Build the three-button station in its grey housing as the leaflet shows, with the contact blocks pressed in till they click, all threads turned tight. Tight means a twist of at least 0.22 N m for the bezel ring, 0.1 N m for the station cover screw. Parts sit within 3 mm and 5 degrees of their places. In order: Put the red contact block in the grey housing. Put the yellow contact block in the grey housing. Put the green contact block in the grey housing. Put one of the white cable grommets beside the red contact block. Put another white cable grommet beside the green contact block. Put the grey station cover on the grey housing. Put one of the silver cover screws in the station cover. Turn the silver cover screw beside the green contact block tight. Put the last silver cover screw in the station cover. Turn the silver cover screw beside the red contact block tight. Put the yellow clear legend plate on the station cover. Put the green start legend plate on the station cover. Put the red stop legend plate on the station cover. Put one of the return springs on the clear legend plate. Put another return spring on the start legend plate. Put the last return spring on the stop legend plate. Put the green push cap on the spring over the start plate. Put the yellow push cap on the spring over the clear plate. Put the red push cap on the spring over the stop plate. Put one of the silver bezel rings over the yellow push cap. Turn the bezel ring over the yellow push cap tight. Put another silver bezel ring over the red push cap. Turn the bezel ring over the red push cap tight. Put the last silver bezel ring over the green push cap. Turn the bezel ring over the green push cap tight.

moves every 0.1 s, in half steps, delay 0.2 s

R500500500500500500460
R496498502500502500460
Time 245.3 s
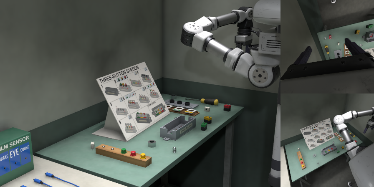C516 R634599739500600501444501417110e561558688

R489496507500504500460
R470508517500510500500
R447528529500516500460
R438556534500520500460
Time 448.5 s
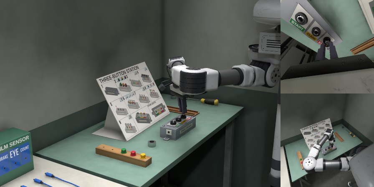C516 R552647684515599508457499590015e549586589

R500504500
R500504500
hold
R500502500
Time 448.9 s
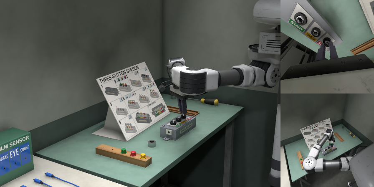C516 R552648684515599508457499590015e549587589

R500502500
hold
hold
hold
R500506500
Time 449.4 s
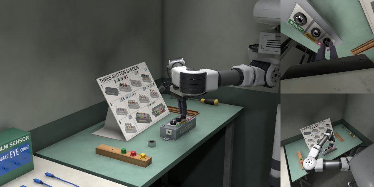C516 R552649684515599508457499590015e549587589

R500512500
R500514500
R498510499500500500507
R500506500
hold
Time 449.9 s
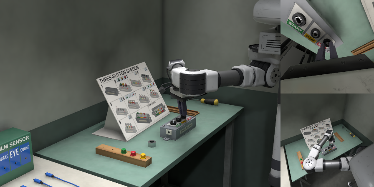C516 R552651684515599508457499590015e549588589

hold
hold
hold
hold
hold
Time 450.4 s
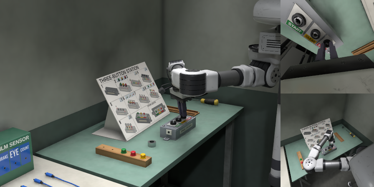C516 R552651684515599508457499590019e549588589

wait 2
R500490500
R498476496
R487466484e509490489
R472464468499500502515e516490475
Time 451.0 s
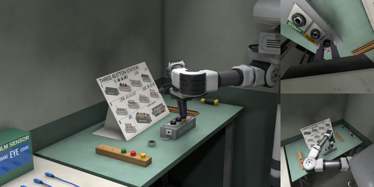C516 R552650684515599508457499590022e550587589

R450476445497500503500
R431490421499500504500
R417500406498500506500
R412500399498500506500
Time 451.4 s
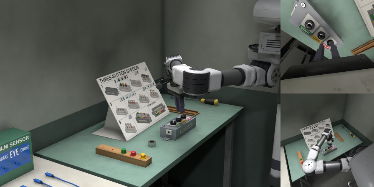C516 R545644676513599507457500590022e555585581

R411500398496500505500
R411502398496500505500e537502463
R411502398496500507500e533506467
R411500398496500507500
